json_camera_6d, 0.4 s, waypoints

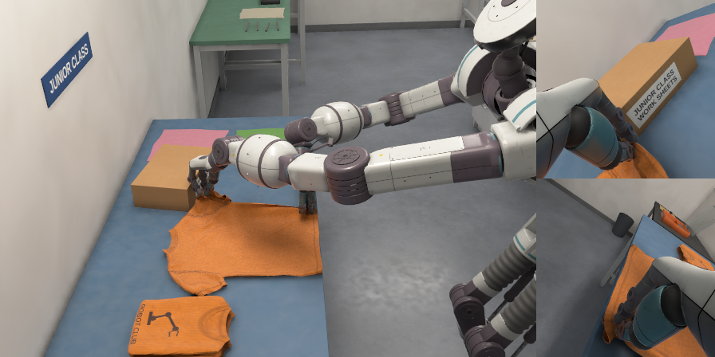R 128 98 1907, 4 89 45, -6 46 -89, 0, tips 20 46 153, 32 59 154, 6 60 154. L -211 37 1958, -8 81 59, 80 41 -45, 0, tips 20 -47 154, 33 -63 155, 6 -63 154. Base. Camera 1892, -4 -86 -51
{"right": {"position": [0.128, 0.098, 1.907], "rotation": [0.997, -0.008, -0.071, -0.059, 0.456, -0.888], "gripper": 0.000, "thumb": [0.020, 0.046, 0.153], "index": [0.032, 0.059, 0.154], "middle": [0.006, 0.060, 0.154]}, "left": {"position": [-0.211, 0.037, 1.958], "rotation": [0.598, -0.429, 0.677, 0.797, 0.406, -0.447], "gripper": 0.000, "thumb": [0.020, -0.047, 0.154], "index": [0.033, -0.063, 0.155], "middle": [0.006, -0.063, 0.154]}, "base": [0.000, 0.000, 0.000]}

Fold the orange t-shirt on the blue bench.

{"right": {"position": [0.128, 0.095, 1.898], "rotation": [0.998, -0.006, -0.069, -0.057, 0.492, -0.869], "gripper": 0.000, "thumb": [0.024, 0.073, 0.143], "index": [0.028, 0.043, 0.147], "middle": [0.007, 0.052, 0.150]}, "left": {"position": [-0.213, 0.037, 1.925], "rotation": [0.625, -0.416, 0.661, 0.779, 0.380, -0.498], "gripper": 0.000, "thumb": [0.024, -0.075, 0.142], "index": [0.028, -0.043, 0.146], "middle": [0.007, -0.056, 0.151]}, "base": [0.000, 0.000, 0.000]}
